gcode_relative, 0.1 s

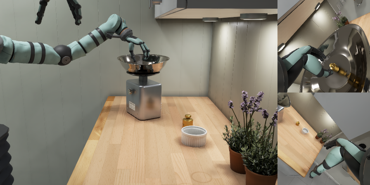R 402 -47 421, 0 0 -100, 100 0 0, 81, tips 13 -10 103, 18 89 104, 3 90 105. L 602 486 260, 19 -9 -98, -87 45 -21, 40, tips 13 -13 105, 18 -66 105, 3 -65 105. Camera 613 -750 413, -1 97 -24, 100 1 0

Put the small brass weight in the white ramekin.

T2 G91 G1 X0.2 Y-0.7 Z-7.3 A0.0 B0.0 C0.0 S40.0
